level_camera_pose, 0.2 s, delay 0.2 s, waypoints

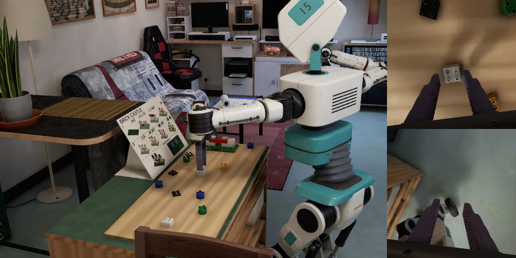R 620 609 2039, 0 100 0, 100 0 1, 44. L 3 747 1656, 0 100 0, 30 0 96, 44. Base. Camera 803, -1 33 94, 100 4 0
R655652760500600500600500501044 L501687664500600500530500596044 B500500500

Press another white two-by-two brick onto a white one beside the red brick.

R655652760500600500600500502044 L500692665500600500530500595044
